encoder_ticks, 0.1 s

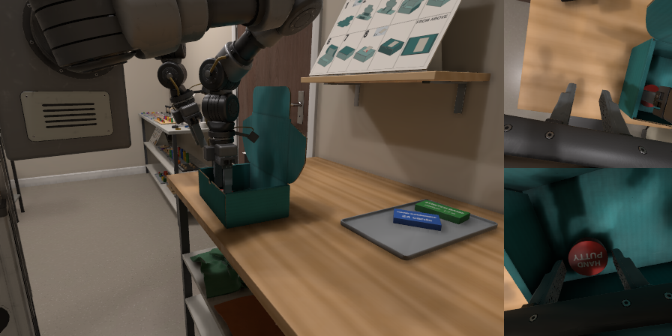R joints 106 2 -123 121 -54 -2 37, 387 -62 39, 0 0 -100, -23 -97 0, 67. L joints 115 10 -114 139 -67 -16 22, 412 103 136, 33 -8 -94, -23 -97 0, 35. Torso joints 690. Base. Camera -18 -725 297, 58 77 -26, 80 -60 0
3251,2066,649,3419,1431,2028,2472,67,3360,2162,754,3632,1290,1868,2302,35,690,0,0,2048

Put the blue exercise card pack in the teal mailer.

3291,2077,677,3440,1420,2067,2487,67,3360,2162,754,3632,1290,1868,2302,35,690,0,0,2048
